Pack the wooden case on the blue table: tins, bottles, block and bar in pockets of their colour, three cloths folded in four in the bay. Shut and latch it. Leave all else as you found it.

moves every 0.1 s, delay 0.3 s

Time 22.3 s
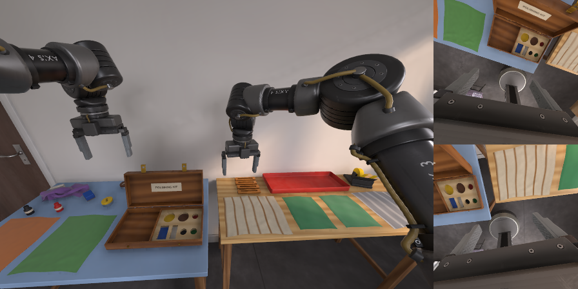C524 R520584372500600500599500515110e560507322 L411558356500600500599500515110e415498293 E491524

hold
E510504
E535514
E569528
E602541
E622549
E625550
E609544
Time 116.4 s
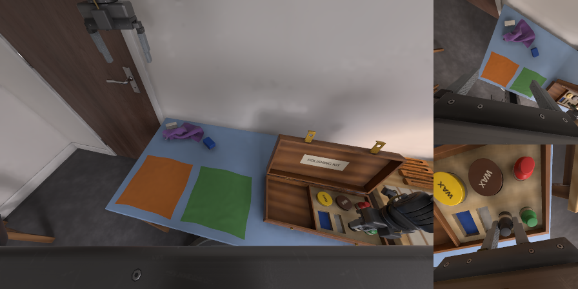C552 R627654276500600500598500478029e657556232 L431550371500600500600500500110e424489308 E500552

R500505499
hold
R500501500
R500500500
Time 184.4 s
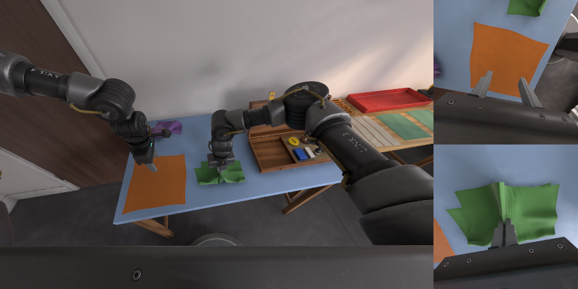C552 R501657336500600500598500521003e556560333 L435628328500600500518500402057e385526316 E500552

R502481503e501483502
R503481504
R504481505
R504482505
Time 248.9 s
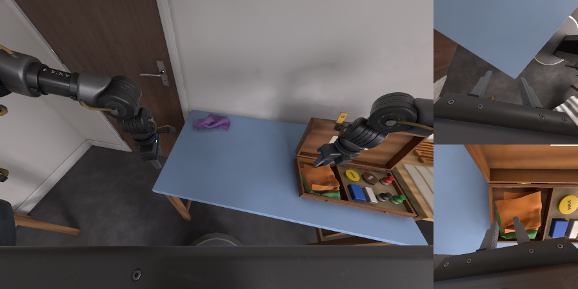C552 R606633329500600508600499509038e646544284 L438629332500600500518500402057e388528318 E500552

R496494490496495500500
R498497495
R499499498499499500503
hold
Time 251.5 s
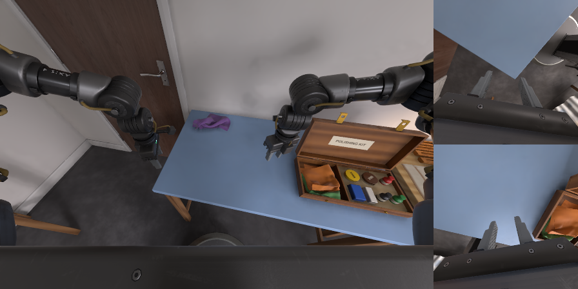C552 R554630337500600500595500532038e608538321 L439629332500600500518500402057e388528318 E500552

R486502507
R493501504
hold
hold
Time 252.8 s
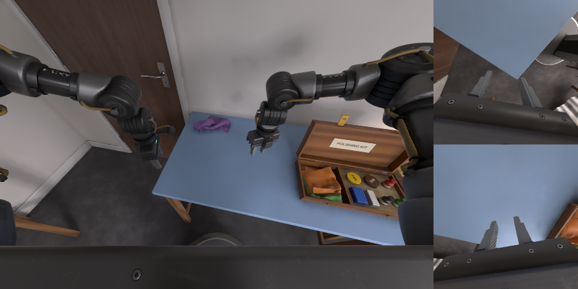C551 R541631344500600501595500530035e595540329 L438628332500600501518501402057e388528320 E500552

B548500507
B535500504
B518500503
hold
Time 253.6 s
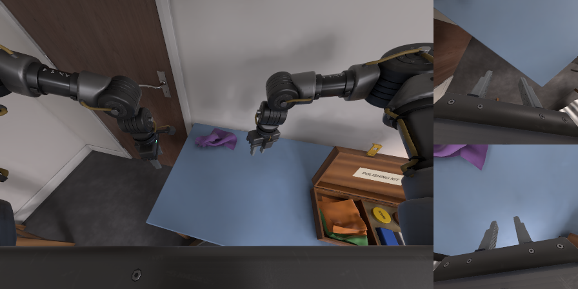C552 R541631343500600500595500530035e595540327 L439629332500600500518500402057e388528318 E500552

hold
hold
hold
hold
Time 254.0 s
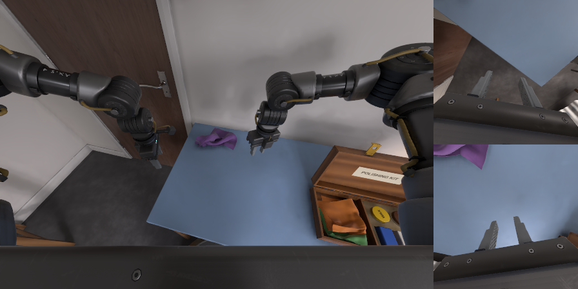C552 R541631343500600500595500530035e595539326 L439629331500600500518500402057e388528317 E500552

hold
R495501507500502500500
R490501514500504500500
R484502522500506500500
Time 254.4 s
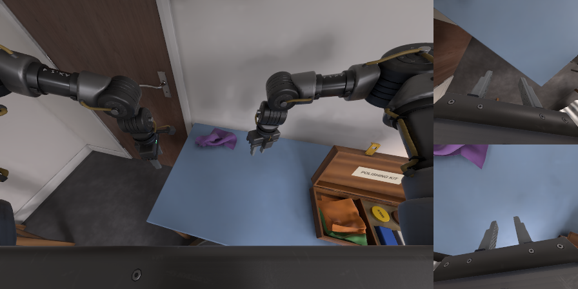C552 R541631343500600500595500530035e595540327 L439629332500600500518500402057e388528318 E500552

R480503528500507500500
R477506531500509500500
R477509532500510500500
R478512531500510500500
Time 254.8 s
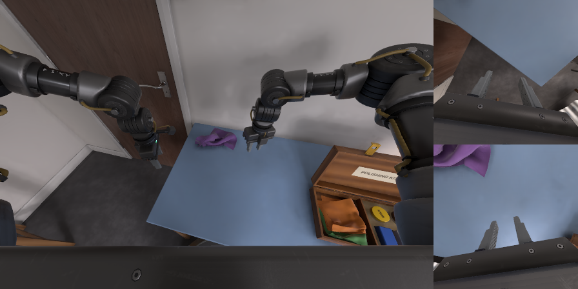C552 R537632349500600500597500525035e591540329 L439628332500600500518500402057e388528318 E500552

R479513530501510500500
R481515527501510500500
R483517524501510500500
R485519522500510500500
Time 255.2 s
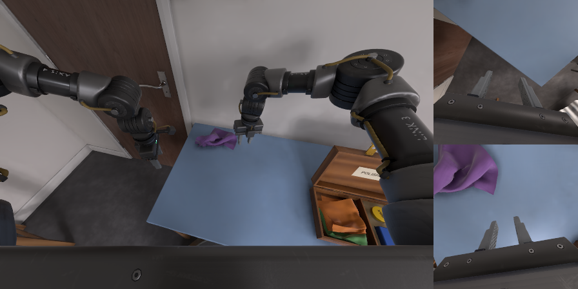C552 R527636363500600499599500511035e575545332 L439629332500600500518500402057e388528318 E500552

R486519520500510500500
R487520517500510500500
R489521515501509500500
R491524513501506500500
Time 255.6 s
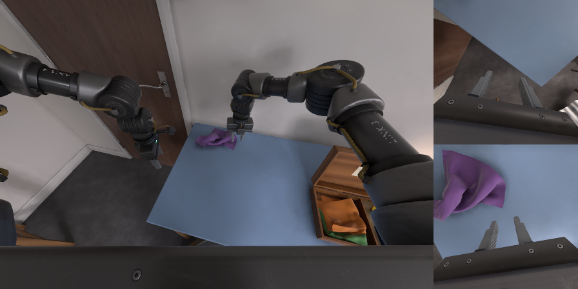C552 R521643371500600499600500497035e564552334 L439629332500600500518500402057e388528318 E500552

R492526511501503500500
R494527508
R496525505
R497520504e486512497
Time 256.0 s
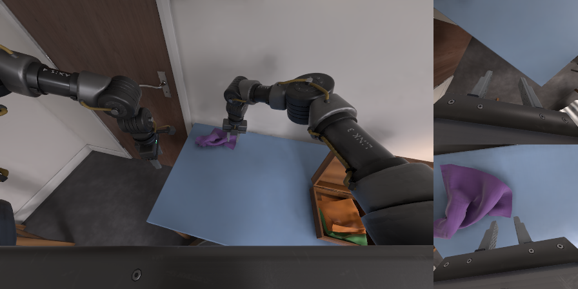C552 R518650376500600500599500489035e556557333 L439629332500600500518500402057e388528318 E500552

R498514502
R499507501
hold
hold
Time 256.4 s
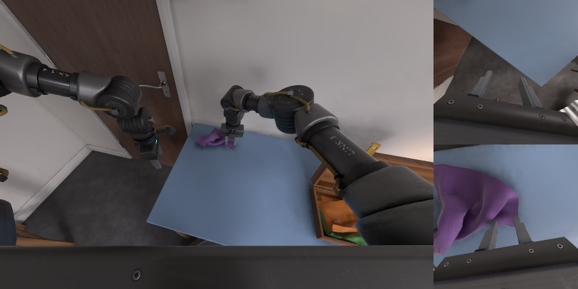C552 R516660378500600500599500489035e548565332 L439629332500600500518500402057e388528318 E500552

hold
R501502498
R502504497
R503506497
R502505499
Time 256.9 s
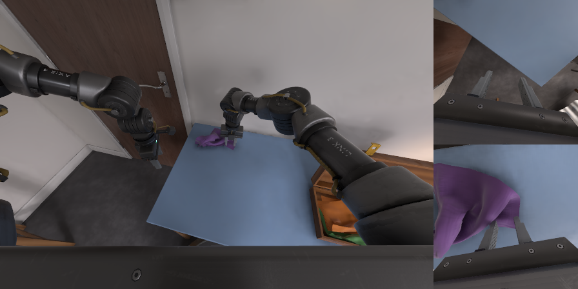C552 R516661378500600500599500489035e548566332 L439629332500600500518500402057e388528318 E500552

R501505500
R500505500
R499504499500500500497
R500504499e498509500
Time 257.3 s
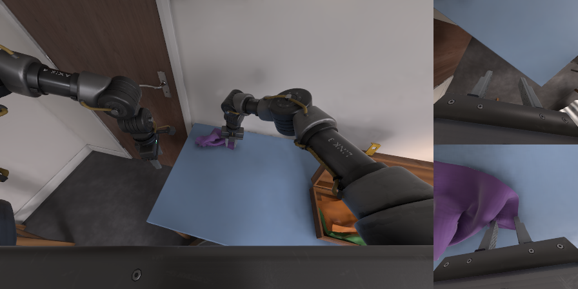C552 R517663377500600500599500489035e549567332 L439629332500600500518500402057e388528318 E500552

Re498508500
hold
R500505499499500499492
hold
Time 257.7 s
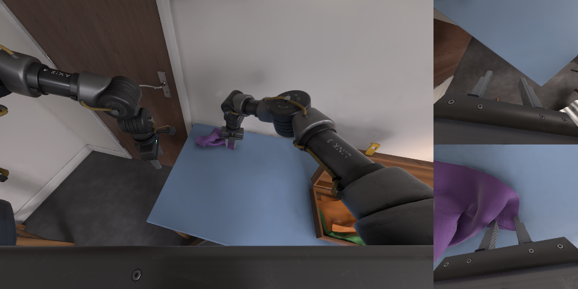C552 R517663378500600500599501488035e549569332 L439629332500600500518500402057e388528318 E500552

hold
hold
R501504499500501500495
hold
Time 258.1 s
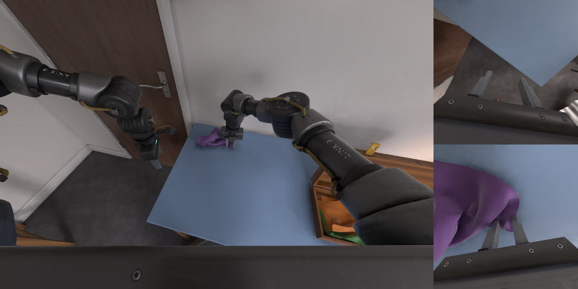C552 R516663378500600500599500489027e548569332 L439629332500600500518500402057e388528318 E500552

R502504499
hold
R502504499499500499495
hold
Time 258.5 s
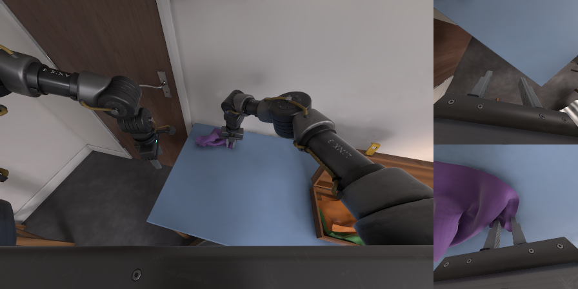C552 R516663378499600501599501488022e549569332 L439629332500600500518500402057e388528318 E500552

hold
hold
R501504499500500500494
hold
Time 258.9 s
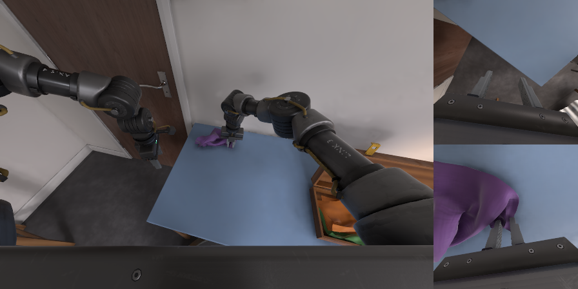C552 R516663378500600500599500488018e549569332 L439628332500600500518500402057e388528318 E500552

hold
R501504499499500499500
R501504499499500499497
R501504499499500499497
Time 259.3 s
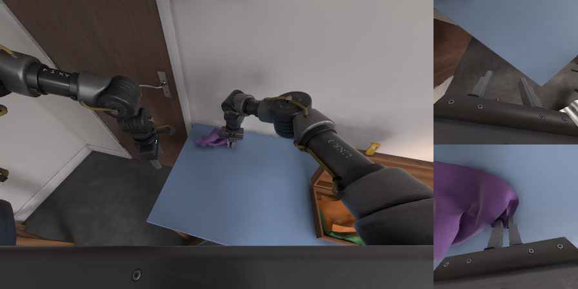C552 R516663378499600501599501488012e549569332 L439628332500600500518500402057e388528318 E500552

hold
hold
R501504499500500500497
hold
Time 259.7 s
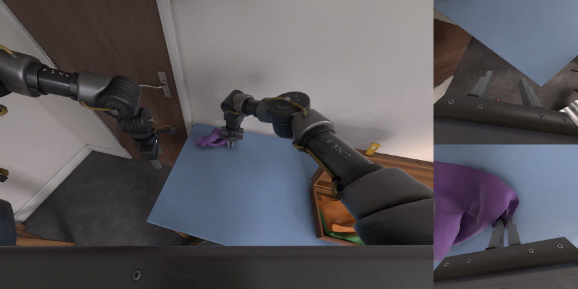C552 R516663378500600500599500488009e548569331 L439629332500600500518500402057e388528318 E500552

R502504499499500500503
hold
R502504499499500499497
hold
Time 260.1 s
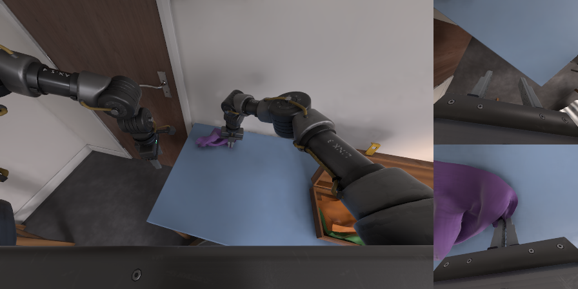C552 R516663378500600501599501488005e549569332 L439628332500600500518500402057e388528318 E500552

hold
hold
hold
hold
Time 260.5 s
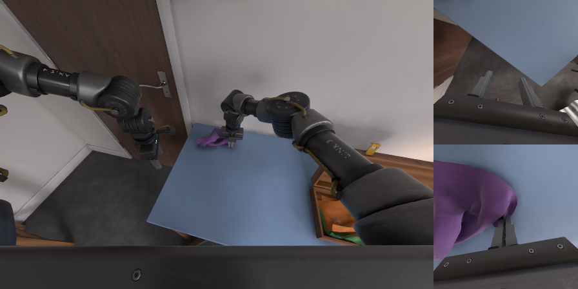C552 R516663378500600500599500488003e548569331 L439628332500600500518500402057e388528318 E500552

R501501497
R502498495
R502493491
R502488489
R501487486
R501490484500498501500
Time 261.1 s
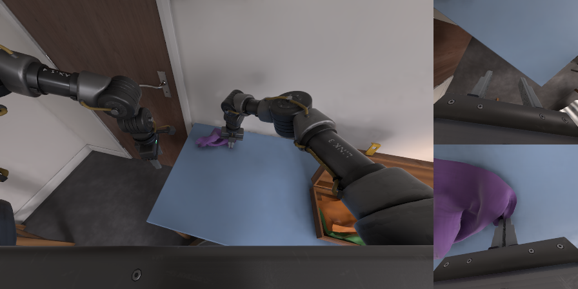C552 R517663376500600500599500488003e550568331 L439629332500600500518500402057e388528318 E500552

R501495482500497501500
R502497481500495500500
R502498480500495500500
R502498480500494500500
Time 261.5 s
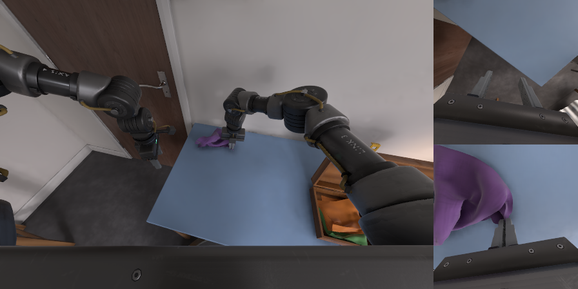C552 R517658370500600500600500490003e559565333 L439628332500600500518500402057e388528318 E500552

R501499479499495500500
R501499478499494500500e511495500
R501500478500494500500e511496500
R502499478500494500500
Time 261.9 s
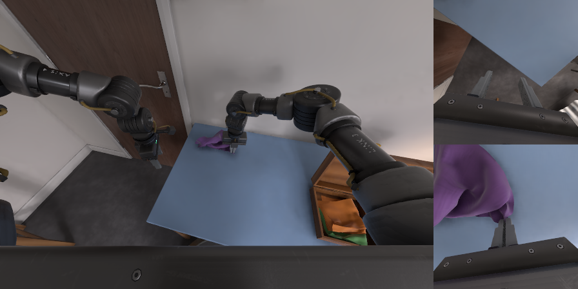C552 R518658363500600500600500497003e565564333 L439628332500600500518500402057e388528318 E500552

R501499478500495500500
R502499478500495500500
R501500478499495500500
R501500478499494500500
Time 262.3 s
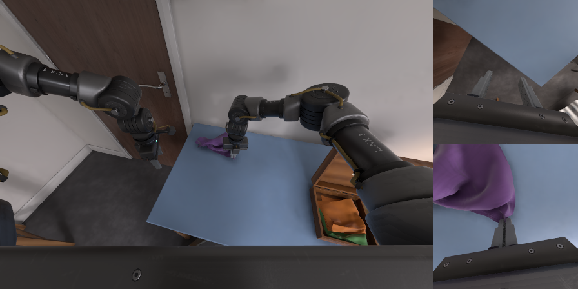C552 R518658354500600500600500505003e569563333 L439629332500600500518500402057e388528318 E500552

R501500479499494500500
R502500479500494500500
R502500479500494500500
R502500478500493500500
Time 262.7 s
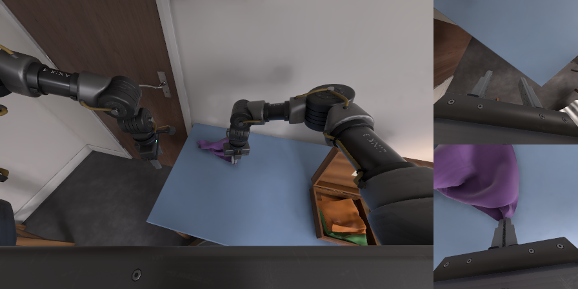C552 R519657347500600500599500511003e572563333 L439629332500600500518500402057e388528318 E500552

R502500479500493500500
R502500479499494500500
R502500479499494500500e502498500
R501500479500494500500
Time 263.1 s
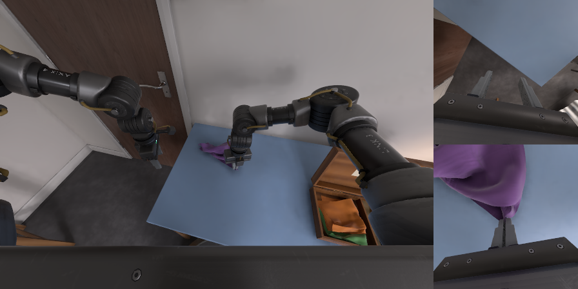C552 R519657338500600500598500520003e575564332 L439629332500600500518500402057e388528318 E500552

R501500479500493500500
R501500480500494500500
R502500482500494500500
R502500484500495500500
